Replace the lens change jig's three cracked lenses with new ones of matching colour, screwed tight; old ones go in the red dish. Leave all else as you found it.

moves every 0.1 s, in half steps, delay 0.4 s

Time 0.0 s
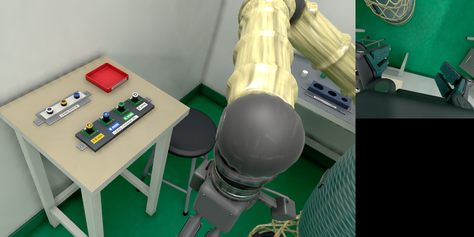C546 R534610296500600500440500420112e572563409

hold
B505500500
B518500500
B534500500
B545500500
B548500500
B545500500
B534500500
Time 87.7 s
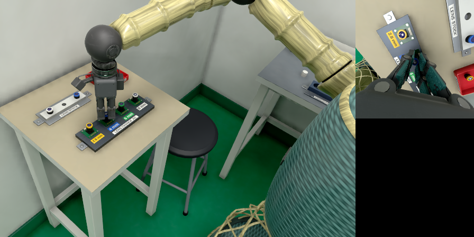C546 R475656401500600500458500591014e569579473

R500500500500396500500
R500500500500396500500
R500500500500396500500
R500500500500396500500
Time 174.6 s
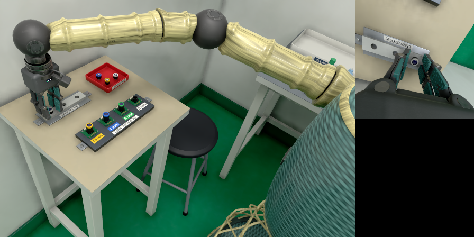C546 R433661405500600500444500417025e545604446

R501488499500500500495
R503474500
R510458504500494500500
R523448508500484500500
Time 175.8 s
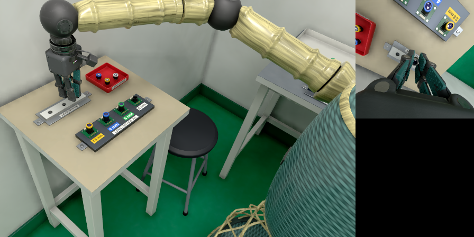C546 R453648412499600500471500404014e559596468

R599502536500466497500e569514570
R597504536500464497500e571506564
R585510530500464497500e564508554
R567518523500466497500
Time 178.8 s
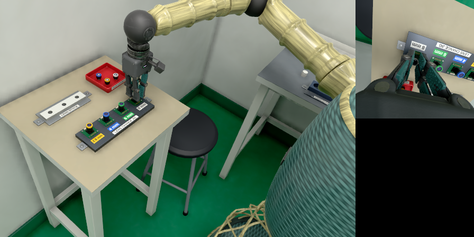C546 R495656427500600500426500433014e591596498

R501504499500606500500e503484497
R500504500500604500500
R500504500500604500500
R500504500500606500500
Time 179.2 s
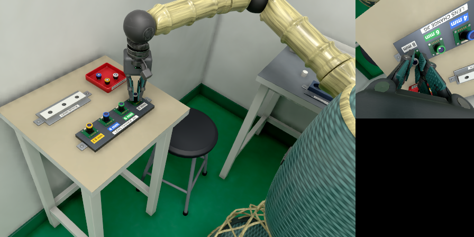C546 R495656427500600500400500504014e591592498

R500504500500606500500e501482496
R500504500500604500500
R501504499500604500500
R501504499500606500500
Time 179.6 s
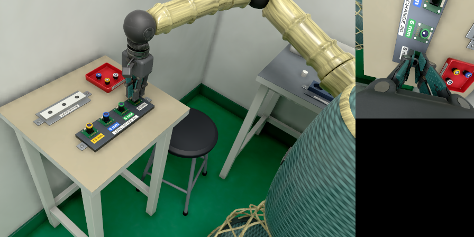C546 R495656427500600500440500580014e591587496

R501504499500606500500e501478493
R500504500500604500500
R500504500500604500500
R500504500500604500500
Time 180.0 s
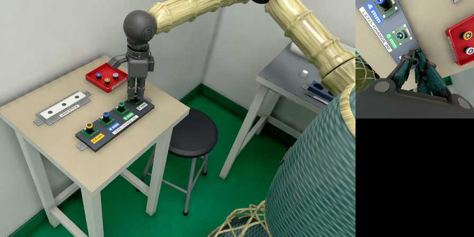C546 R495656427500600500504500600013e592582495

R500504500500604500500
R500504500500606500500e503474489
R500504500500606500500
R500504500500604500500
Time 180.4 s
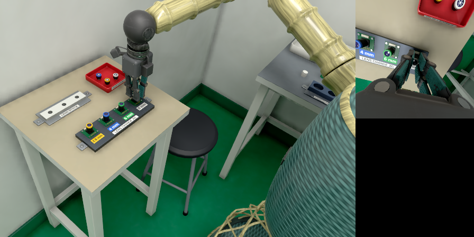C546 R495656427500600500573500569013e592576493

R500504500500602500500
R500504500500590500500e500474486
R500504500500572500500
R500504500500542500500
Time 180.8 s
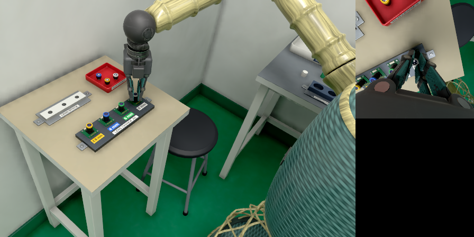C546 R495656427500600500599500488013e592569489

hold
hold
R500500500
hold
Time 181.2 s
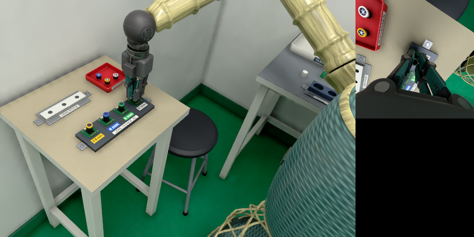C546 R495656427500600500585500448013e592564487

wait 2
R500502500500472500511
R500504500500442500500
R500502500500418500500
R501500499500404500500
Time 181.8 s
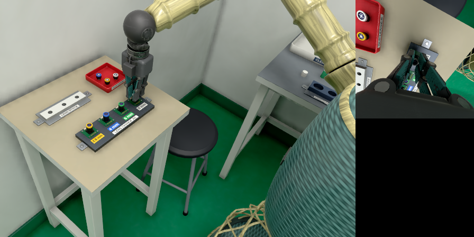C546 R495656427500600500585500447013e592564487

R501498499500398500500e500538520
R500498500500396500500
R500498500500394500500
R499498499500396500500
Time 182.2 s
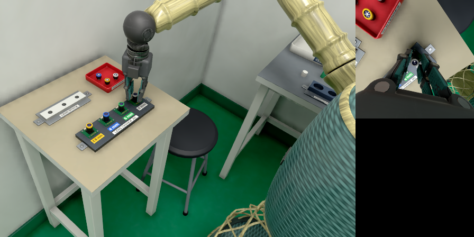C546 R495657427500600500600500501025e592570490

R500500500500396500500
R500500500500396500500e499534513
R501500499500396500500
R499500499500396500500
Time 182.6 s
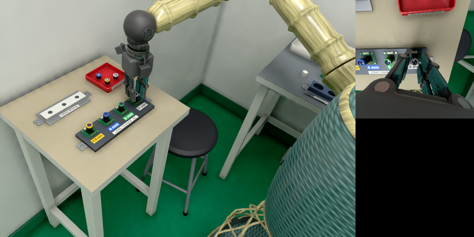C546 R495656427500600500562500578025e592577493

R499500499500396500500
R501500499500394500500e499528510
R501500499500396500500
R500502500500396500500
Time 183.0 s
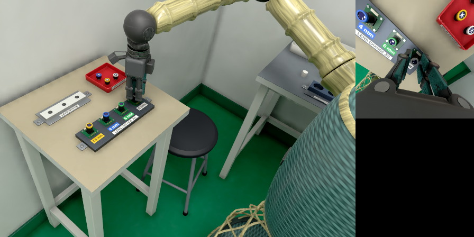C546 R495656427500600500499500600025e592583495

R499502499500396500500
R500500500500396500500e499528507
R500498500500396500500
R500500500500398500500
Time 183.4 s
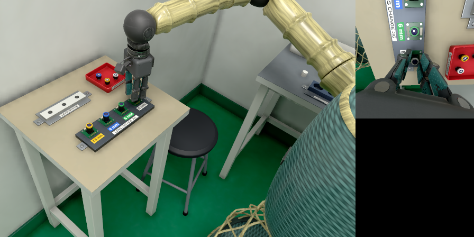C546 R495656427500600500428500570025e591588497

R500500500501396501500
R500500500500396500500e499522504
R500500500500396500500
R500500500500396500500
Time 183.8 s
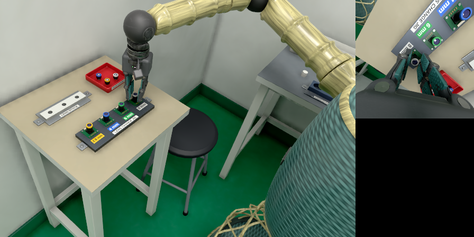C546 R495656427500600500400500499025e591593498

R501498499500396500500
R501500499500398500500e497520503
R499502499500410500500
R499500499501434501485
